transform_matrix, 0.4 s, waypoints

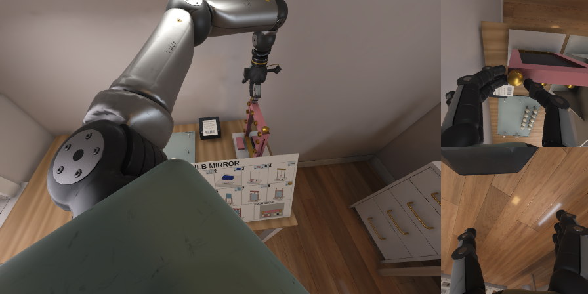R 92 -351 411, 0 -12 -99, 100 4 -1, 126, tips 0 -79 143, 23 77 145, 0 78 144, -23 78 145. L 633 440 1058, 0 0 -100, -57 -82 0, 31, tips 0 25 145, 23 -24 146, 0 -23 146, -23 -103 129. Base. Head 49 53. Camera 103 57 1526, 40 45 -80, 75 -66 0
right matrix: -0.036 0.999 -0.003 0.092 0.992 0.035 -0.118 -0.351 -0.117 -0.007 -0.993 0.411; gripper: 0.126; thumb: 0.000 -0.079 0.143; index: 0.023 0.077 0.145; middle: 0.000 0.078 0.144; ring: -0.023 0.078 0.145
left matrix: 0.825 -0.565 0.000 0.633 -0.565 -0.825 0.003 0.440 -0.002 -0.003 -1.000 1.058; gripper: 0.031; thumb: 0.000 0.025 0.145; index: 0.023 -0.024 0.146; middle: 0.000 -0.023 0.146; ring: -0.023 -0.103 0.129
base: 0.000 0.000 0.000
head: 0.849 0.921

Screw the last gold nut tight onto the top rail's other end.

right matrix: -0.036 0.999 -0.002 0.092 0.992 0.035 -0.118 -0.351 -0.118 -0.006 -0.993 0.411; thumb: 0.000 -0.080 0.143
left matrix: 0.812 -0.584 -0.001 0.634 -0.584 -0.812 0.002 0.439 -0.002 -0.001 -1.000 1.057; gripper: 0.023; thumb: 0.000 0.021 0.145; index: 0.023 -0.020 0.146; middle: 0.000 -0.019 0.146; ring: -0.023 -0.102 0.130
head: 0.847 0.921
